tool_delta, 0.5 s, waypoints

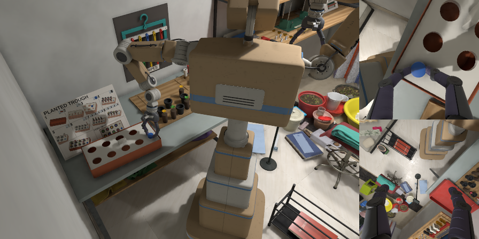R 572 600 1169, 0 100 0, -95 0 31, 126, tips 0 -74 146, 0 74 147. L -222 1042 1066, -15 95 -27, -88 0 47, 25, tips 0 20 145, 0 -22 146. Base. Camera 1127, -4 66 75, 100 5 0

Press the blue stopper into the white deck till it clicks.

R500499500 L496499510500500500485t500465481i500549469 B500500500
